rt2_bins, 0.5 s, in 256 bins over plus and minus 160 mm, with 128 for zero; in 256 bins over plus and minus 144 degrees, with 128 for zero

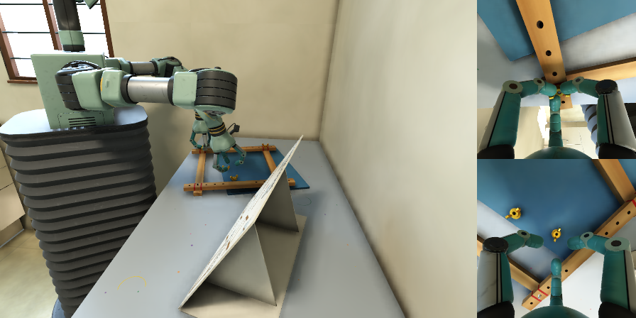R 477 -186 67, 32 2 -95, -5 -100 -4, 40, tips 0 -30 133, 23 13 132, -23 13 132. L 459 112 28, 0 0 -100, -6 -100 0, 9, tips 0 15 131, 8 -4 130, -11 -9 131. Base. Camera 131 -1026 500, 38 83 -41, 91 -40 1

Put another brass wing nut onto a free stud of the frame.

0 137 128 105 127 141 133 180 128 128 128 128 128 128 128 128 128 128 128 128 128 128 128 255 128 128 128 128 128 128 128 128 128 128 128 128
